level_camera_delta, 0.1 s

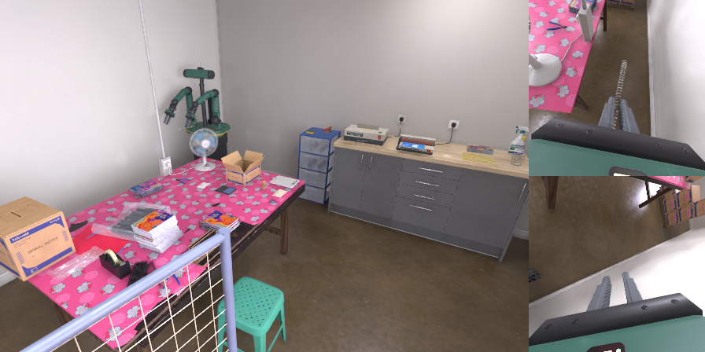R -1108 794 3194, -34 79 -52, -43 -62 -66, 26. L -836 796 3035, -33 81 -48, -82 1 58, 11. Base. Camera 1865, 0 41 91, 100 0 0

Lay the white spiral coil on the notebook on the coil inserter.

R499501499500500500500 L499501498500500500497 B483501502
